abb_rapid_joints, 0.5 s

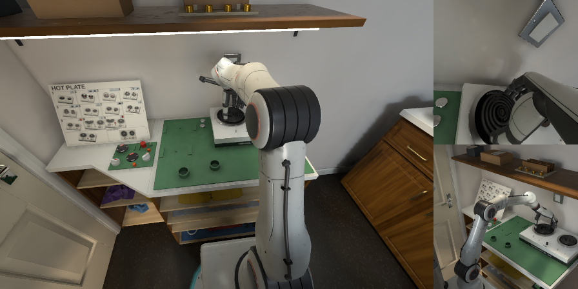R joints -4 24 84 -46 54 42, 763 -19 116, 1 -1 -100, 82 -57 1, 105, tips 21 3 177, 30 130 178, 6 129 178, -18 131 173, -40 132 153. Torso joints 444. Base. Head -7 46. Camera 21 147 632, 69 -8 -72, -12 -99 0
MoveAbsJ [-4.0,23.5,84.1,-46.3,53.8,41.6], vmax, fine, tool0;
g_MoveTo 104.8;
Set_thumb [20.9,3.1,176.7];
Set_index [29.6,129.7,178.2];
Set_middle [5.8,128.6,177.7];
Set_ring [-17.6,130.7,172.8];
Set_little [-39.5,132.1,152.6];
Set_torso [443.7];
Set_base [0.0,0.0,0.0];
Set_head [-6.9,45.8];

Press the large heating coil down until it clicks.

MoveAbsJ [-4.1,24.3,85.3,-46.6,52.2,43.5], vmax, fine, tool0;
g_MoveTo 105.7;
Set_thumb [22.7,4.5,176.4];
Set_index [29.6,129.8,178.1];
Set_middle [5.6,132.3,178.2];
Set_ring [-17.6,130.4,172.8];
Set_little [-39.7,133.0,152.5];
Set_torso [442.7];
